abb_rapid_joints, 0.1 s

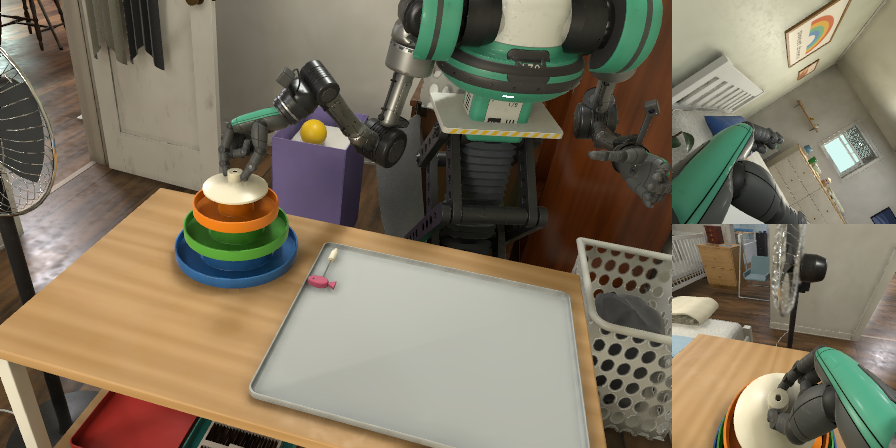R joints 5 8 42 129 157 93 -104, 325 -581 176, 48 -24 -84, -42 -91 1, 12, tips 16 27 124, 17 63 125, 7 45 63, -10 42 56, -22 42 51. L joints -25 14 -7 137 70 -10 34, 410 89 259, 46 -87 17, -88 -47 -4, 96, tips 15 12 123, 21 -106 124, 4 -106 125, -13 -107 122, -28 -104 102. Torso joints 273. Base. Camera 1243 -466 655, -84 7 -54, 4 100 7
T_ROB_R: MoveAbsJ [5.1,7.7,41.8,128.7,157.3,93.5,-103.9], vmax, fine, tool0;
T_ROB_R: g_MoveTo 11.7;
T_ROB_R: Set_thumb [16.3,27.3,123.9];
T_ROB_R: Set_index [16.6,63.5,125.3];
T_ROB_R: Set_middle [6.7,44.5,63.1];
T_ROB_R: Set_ring [-10.4,42.3,55.6];
T_ROB_R: Set_little [-22.1,41.9,50.5];
T_ROB_L: MoveAbsJ [-25.4,14.2,-7.3,137.2,70.0,-9.8,34.4], vmax, fine, tool0;
T_ROB_L: g_MoveTo 96.0;
T_ROB_L: Set_thumb [15.0,12.0,123.1];
T_ROB_L: Set_index [21.1,-105.6,124.2];
T_ROB_L: Set_middle [4.0,-106.2,125.3];
T_ROB_L: Set_ring [-12.6,-106.9,121.5];
T_ROB_L: Set_little [-28.1,-104.4,102.2];
Set_torso [272.7];
Set_base [0.0,0.0,0.0];

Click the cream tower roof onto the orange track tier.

T_ROB_R: MoveAbsJ [4.5,6.9,41.6,127.0,157.2,92.0,-103.1], vmax, fine, tool0;
T_ROB_R: g_MoveTo 0.0;
T_ROB_R: Set_thumb [17.6,47.0,117.9];
T_ROB_R: Set_index [18.3,45.0,118.5];
T_ROB_R: Set_middle [6.7,44.6,63.1];
T_ROB_R: Set_ring [-10.1,42.1,55.9];
T_ROB_R: Set_little [-21.7,41.9,50.3];
T_ROB_L: MoveAbsJ [-25.2,12.8,-7.4,137.1,68.6,-10.9,34.7], vmax, fine, tool0;
